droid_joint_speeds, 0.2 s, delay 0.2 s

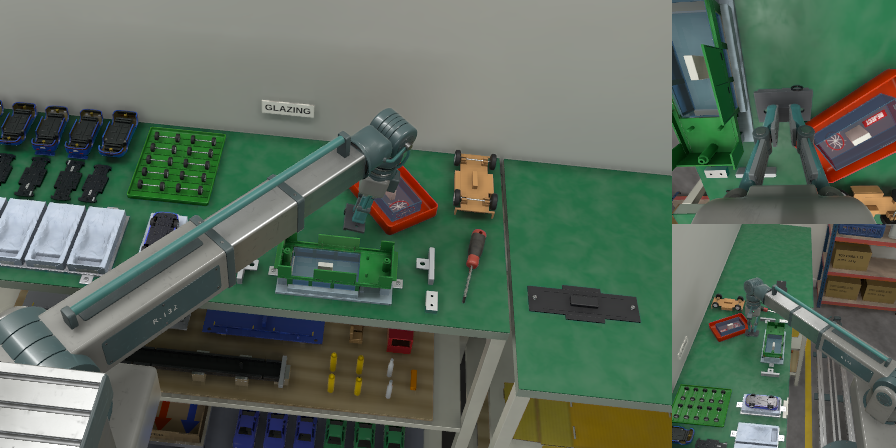R joints 40 91 137 137 8 -98 50, 610 -432 77, 0 19 -98, 100 1 0, 12. Torso joints 599. Base. Camera -562 -425 1337, 67 2 -74, 9 -99 5

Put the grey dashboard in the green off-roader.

[0.16, 0.13, -0.074, -0.074, -0.21, 0.04, -0.18, 0.92, 0.000, 0.000, 0.000, 0.00]
